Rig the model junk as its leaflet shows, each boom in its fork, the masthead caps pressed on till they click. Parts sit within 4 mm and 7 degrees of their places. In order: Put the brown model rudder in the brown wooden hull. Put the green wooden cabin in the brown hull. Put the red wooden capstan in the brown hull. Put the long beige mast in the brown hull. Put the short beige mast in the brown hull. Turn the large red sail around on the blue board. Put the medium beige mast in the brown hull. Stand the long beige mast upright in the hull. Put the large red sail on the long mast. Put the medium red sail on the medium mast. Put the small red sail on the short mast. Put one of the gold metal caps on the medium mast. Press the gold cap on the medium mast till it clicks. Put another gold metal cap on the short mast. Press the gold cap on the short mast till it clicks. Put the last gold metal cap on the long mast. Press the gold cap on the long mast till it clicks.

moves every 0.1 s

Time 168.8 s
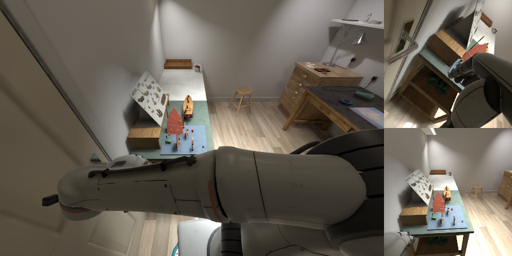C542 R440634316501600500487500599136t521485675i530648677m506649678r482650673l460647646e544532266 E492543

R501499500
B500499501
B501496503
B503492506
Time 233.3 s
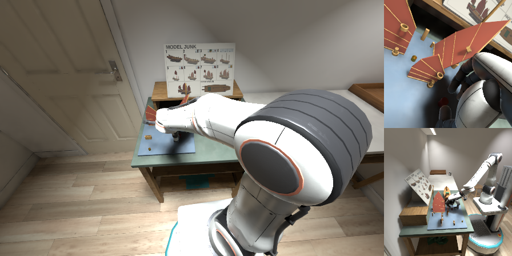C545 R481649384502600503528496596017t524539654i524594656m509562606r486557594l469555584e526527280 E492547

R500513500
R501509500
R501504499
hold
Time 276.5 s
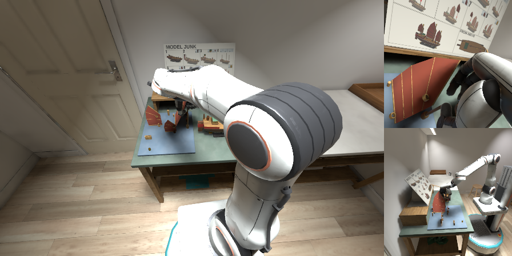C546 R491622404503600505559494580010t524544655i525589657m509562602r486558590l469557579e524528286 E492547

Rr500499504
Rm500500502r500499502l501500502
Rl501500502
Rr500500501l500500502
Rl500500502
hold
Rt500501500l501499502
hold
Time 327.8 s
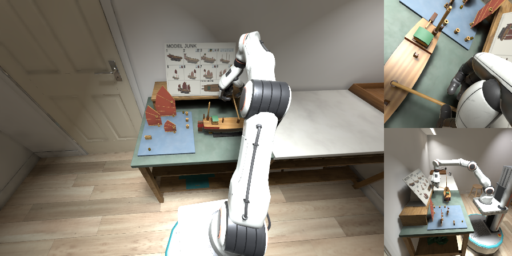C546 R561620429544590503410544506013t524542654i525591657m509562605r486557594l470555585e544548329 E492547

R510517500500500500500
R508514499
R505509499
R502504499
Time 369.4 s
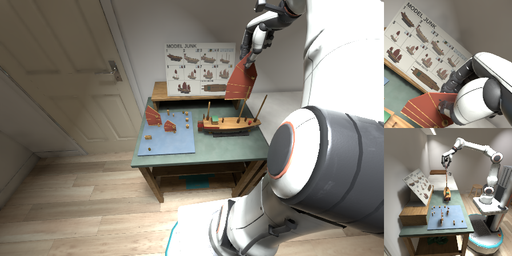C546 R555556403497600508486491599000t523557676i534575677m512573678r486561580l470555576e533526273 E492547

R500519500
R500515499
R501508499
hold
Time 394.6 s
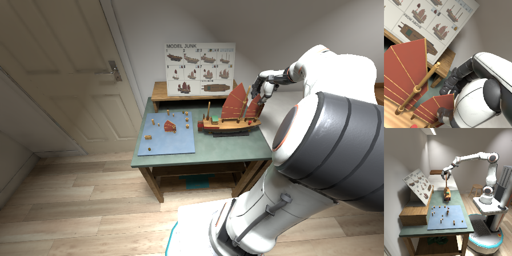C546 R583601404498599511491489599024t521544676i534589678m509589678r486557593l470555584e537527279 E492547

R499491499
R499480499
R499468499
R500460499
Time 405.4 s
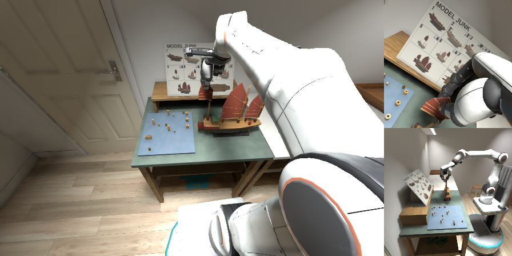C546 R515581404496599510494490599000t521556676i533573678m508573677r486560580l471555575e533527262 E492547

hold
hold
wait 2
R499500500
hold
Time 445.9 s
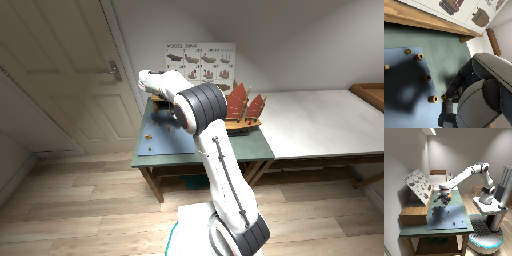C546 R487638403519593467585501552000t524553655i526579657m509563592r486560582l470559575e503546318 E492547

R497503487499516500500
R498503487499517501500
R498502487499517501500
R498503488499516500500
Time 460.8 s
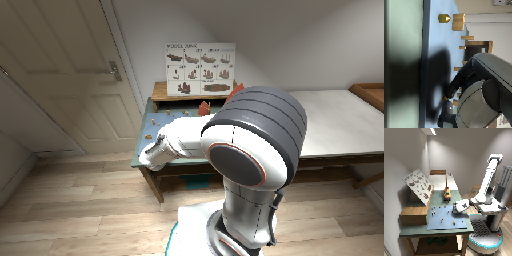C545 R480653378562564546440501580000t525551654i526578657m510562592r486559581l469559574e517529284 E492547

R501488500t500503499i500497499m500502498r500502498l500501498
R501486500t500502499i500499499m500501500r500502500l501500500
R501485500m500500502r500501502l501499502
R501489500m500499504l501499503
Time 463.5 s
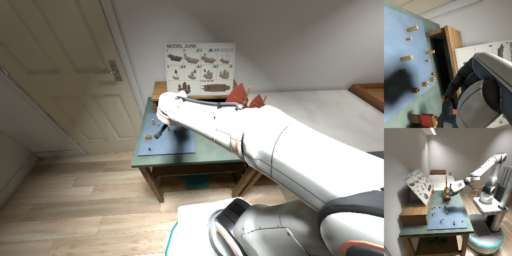C545 R493613387546582534448494585000t524552654i526578657m510562594r486559584l470556576e542528258 E492547

R521450513497504510500
R521450513497505511500
R523451513496505511500
R527453513496504511500
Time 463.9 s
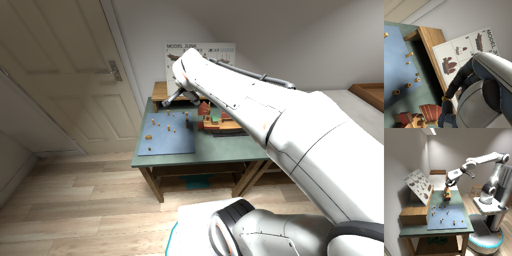C545 R502591393533591526455491589000t524552654i526578657m510562594r486559584l470556576e540529253 E492547

R531456512496504512500
R537461510495505513500
R543465509495506514500
R548472508495506514500
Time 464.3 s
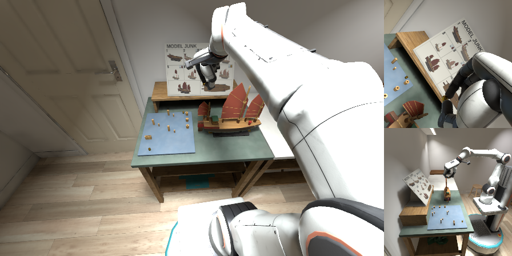C545 R517574397515597518464489593000t524552654i526578657m510562594r486559584l470556576e534528254 E492547

R552477506495505514500
R553483505494505514500
R553486505494506514500
R554491505494507515500
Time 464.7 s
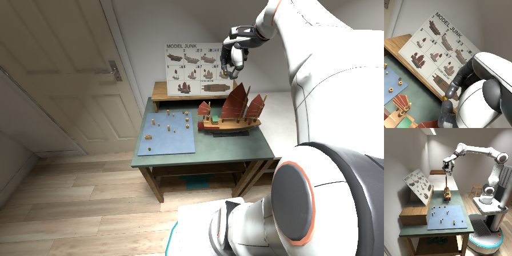C545 R538566399493599509474489596000t524552654i526578657m510562594r486559584l470556576e530527264 E492547

R554496504494507515500
R553503504493506515500
R551509504493506515500
R549516504493506515500
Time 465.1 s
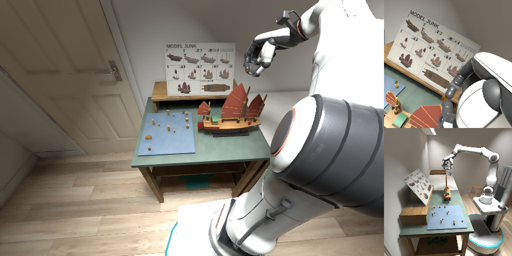C546 R561565400470595503485492599000t524552654i526578657m510562594r486559584l470556576e537527279 E492547

R547521503493506516500
R547524503493506516500
R546525503494506515500
R544525503494506515500
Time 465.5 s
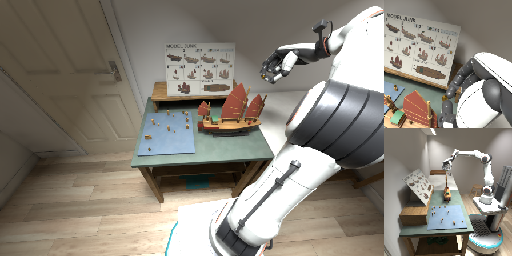C546 R580574401448585499496499600000t524552654i526578657m510562594r486559584l470556576e551531292 E492547

R543527502494505515500
R534531502495504512500
R522534501496503508500
R509528500498502504500
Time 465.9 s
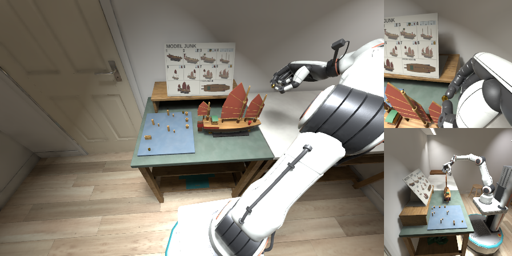C547 R597592395432573496501506600000t524552654i526578657m510562594r486559584l470556576e568543294 E492547

R502521500
R499510499
hold
hold
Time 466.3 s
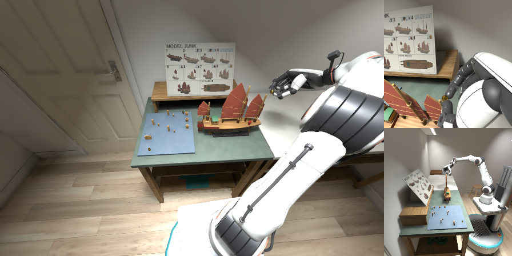C546 R595593402431573497502507600000t524552654i526578657m510562594r486559584l470556576e566539302 E492547

hold
hold
hold
R498499500
R497499500
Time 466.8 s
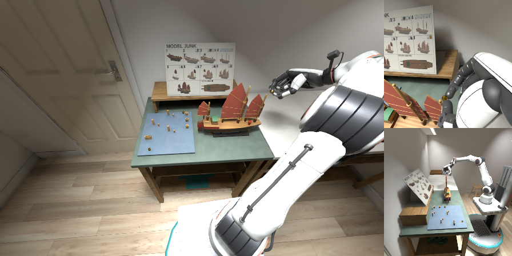C546 R595592403432573497502507600000t524552654i526578657m510562594r486559584l470556576e566539302 E492547

hold
hold
hold
R495501500500500501500
R490502500499500502500
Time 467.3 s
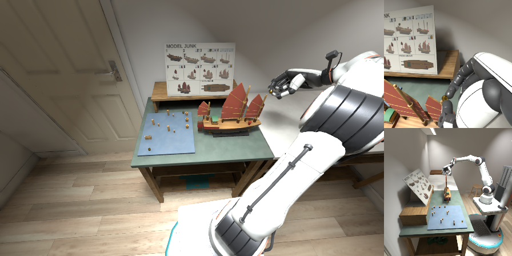C546 R594593403431572496502507600000t524552654i526578657m510562594r486559584l470556576e565539302 E492547

R489504501499500502500
R492504501
R496502500500500501500
hold
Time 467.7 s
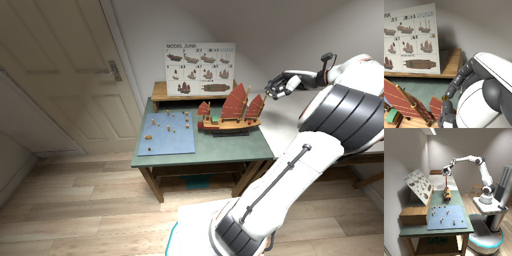C546 R591594403429571496502508600000t524552654i526578657m510562594r486559584l470556576e564538302 E492547

hold
R499499499
hold
R499501499
R499503500
R499504500
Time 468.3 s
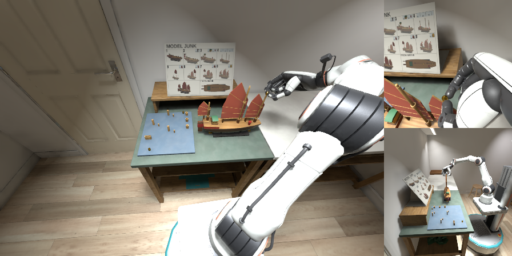C546 R591596403429571496502508600000t524552654i526578657m510562594r486559584l470556576e564538302 E492547

R499503499
hold
R499500499
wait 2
R500499497
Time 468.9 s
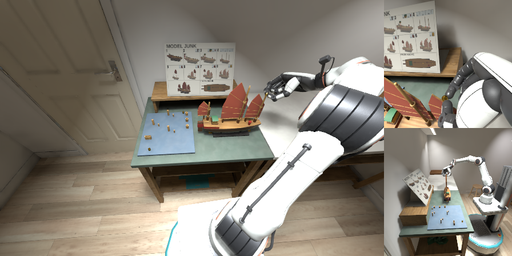C546 R591596403429571496502508600000t524552654i526578657m510562594r486559584l470556576e564538302 E492547

R500499496
R499500495
R499500496
hold
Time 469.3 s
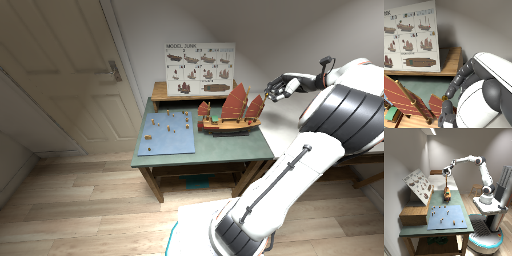C546 R591597402429571496502508600000t524552654i526578657m510562594r486559584l470556576e564538301 E492547

R500499500
R499499501
hold
R499499500
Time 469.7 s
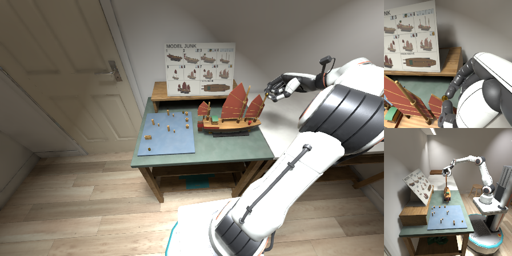C546 R591597402429571496502508600000t524552654i526578657m510562594r486559584l470556576e564538301 E492547

hold
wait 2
Rt500501499i500499499l500499500
Rt499500500i500499500l500500501
Rt500499500i500501500l500501500
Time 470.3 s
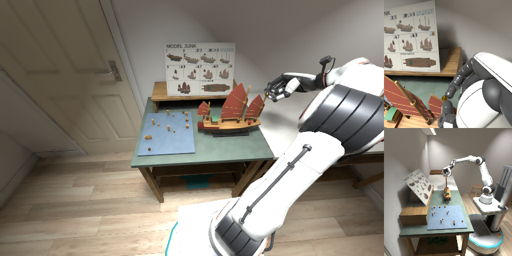C546 R591597402429571496502508600000t524551654i526579657m510562594r486559584l470556576e564538301 E492547

Rt500498500i500502500l500501500
Rt501497500i500503500
Rt500497500i499503500
Rt500492500i498509500m500500503r500500503l501500502
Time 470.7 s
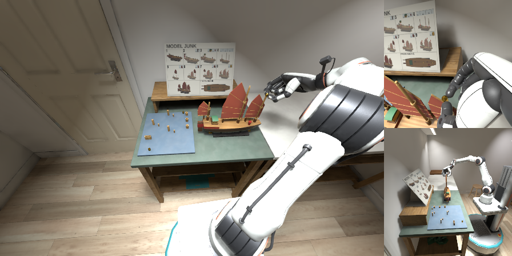C546 R591597402429571496502508600003t524548654i525582657m510562595r486559584l469556576e564538301 E492547

Rt500494500i499509499l500500504
Rm499500503l500500505
Rm499500508r500500503l500500504
hold
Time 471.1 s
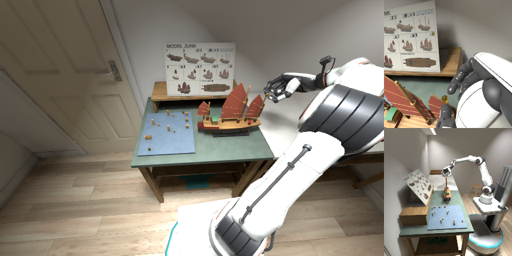C546 R591597402429571496502508600012t524542654i525591656m509562602r486559589l469556582e564538301 E492547

Rm500500503r500500503l501500502
Rm500500502r499500503l501500502
hold
Rr500499502l500499502
hold
Rr500499501
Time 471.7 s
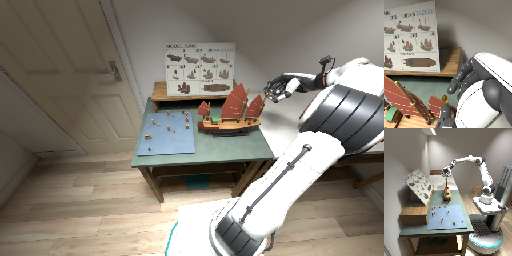C546 R591597402429571496502508600012t524542654i525591656m509562605r486558593l469555585e564538301 E492547

R502496499r500499501
R508491500
R511487500
R512487500
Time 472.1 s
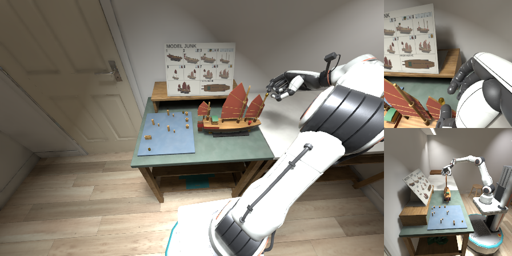C546 R594593403429571496502508600012t524542654i525591656m509562605r486557594l469555585e566539302 E492547

R508490499
R503495499
hold
hold
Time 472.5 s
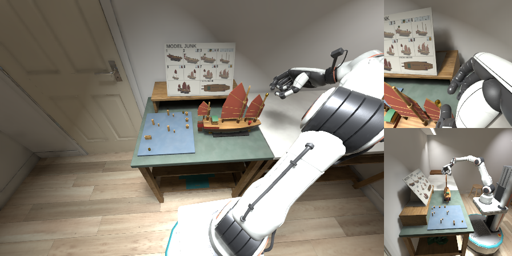C546 R596591403429571496502508600012t524542654i525591656m509562605r486557594l469555585e567540303 E492547

R498494499500500498500
R498489499501499496500
R496489499502499491500
R495494498503499487500
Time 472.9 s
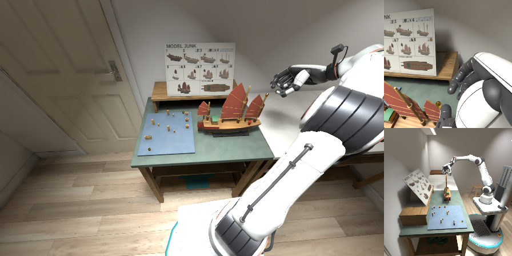C546 R596589403435576496502507600012t524542654i525591656m509562605r486557594l469555585e565538301 E492547

R493495498503499485500
R494496498503499484500
R493495498504498483500
R494496497504498483500
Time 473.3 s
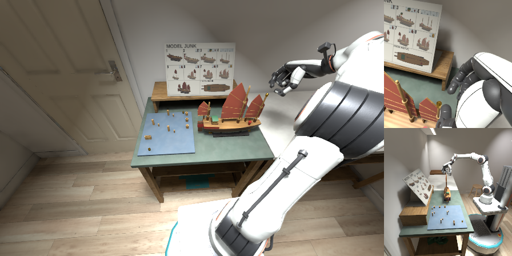C546 R595588402454589499500501600012t524542654i525591656m509562605r486557594l469555585e556533296 E492547

R494496497503499483500
R493496497503499483500
R493496497504498483500
R493497497504498483500
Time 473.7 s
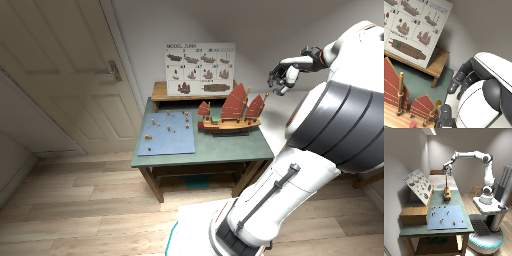C546 R594587402478598503497497600012t524542654i525591656m509562605r486557594l469555585e546529288 E492547

R494498498503499485500
R494498498503499487500
R496503499502499491500
R498507499501499495500
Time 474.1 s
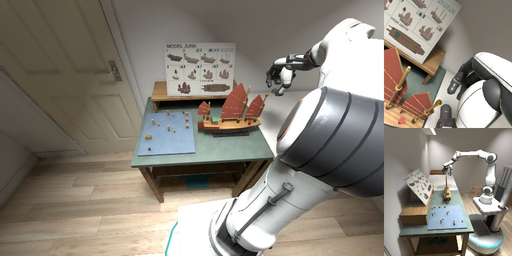C546 R593587401497600506494493600012t524542654i525591656m509562605r486557594l469555585e540527281 E492547

R499506499
hold
R500499499
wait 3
R500500500
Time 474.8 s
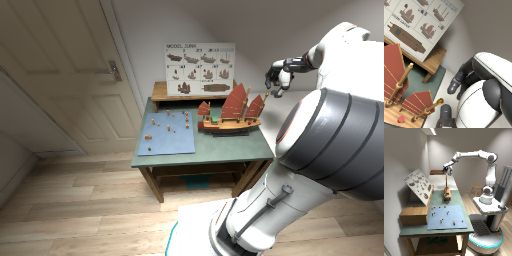C546 R593589401499600507494493600012t524542654i525591656m509562605r486557594l469555585e539527281 E492547

R501500500
hold
hold
hold
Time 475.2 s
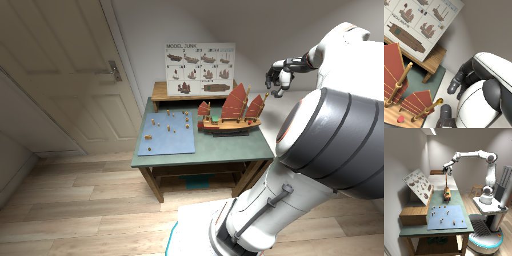C546 R593589401498600507494493600012t524542654i525591656m509562605r486557594l469555585e539527281 E492547

R498501494
R497502488
R497504487
R498505490
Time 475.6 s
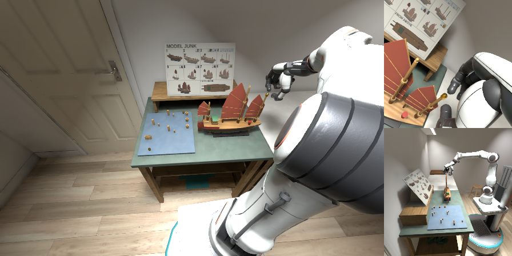C545 R592591397499600507494493600012t524542654i525591656m509562605r486557594l469555585e537527278 E492547

R499506494
R499506498
R500505500
R500504500
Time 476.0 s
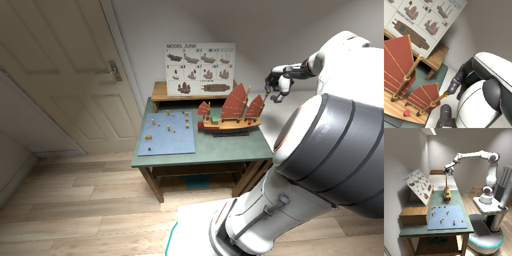C545 R592593396498600507494493600012t524542654i525590655m509562605r486557594l469555585e537527277 E492547

R500504499
Ri499501502
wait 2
R500504500i499501502
R500505500i499501503
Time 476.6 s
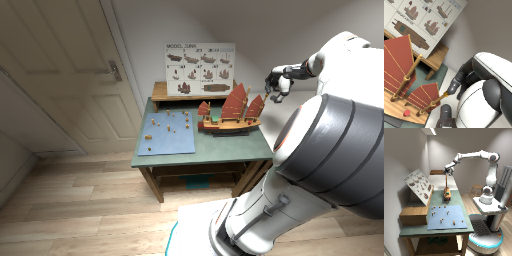C545 R592593397499600507494492600012t524542654i525590655m509562605r486557594l469555585e537527277 E492547

hold
Ri499502503
hold
Ri499503503
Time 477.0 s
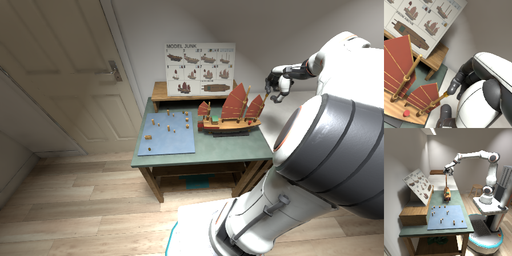C545 R592593397499600508494492600012t524543654i525589656m509562605r486557594l469555585e537527277 E492547

R500505499
R500503498
R500501498
R500500499i499503502
